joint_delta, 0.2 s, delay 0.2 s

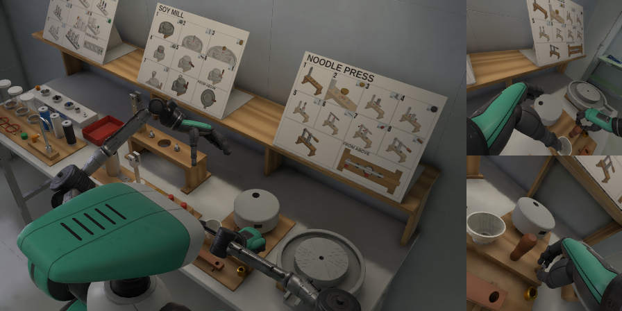R joints 89 27 -92 118 32 -90 93, 480 19 52, 14 0 -99, 99 0 14, 9, tips 15 35 124, 24 59 125, 7 58 125, -10 40 66, -21 39 60. L joints 75 57 -38 83 112 -77 16, 564 228 262, -27 -67 -70, -93 37 1, 96, tips 15 12 123, 21 -106 124, 4 -106 125, -13 -107 122, -28 -104 102. Torso joints 197. Base. Camera -216 -482 1120, 61 48 -63, 63 -78 0

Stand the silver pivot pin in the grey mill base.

R500500500500500500500491t500505499i500496499m499496499r500500500l501500500 B500500500
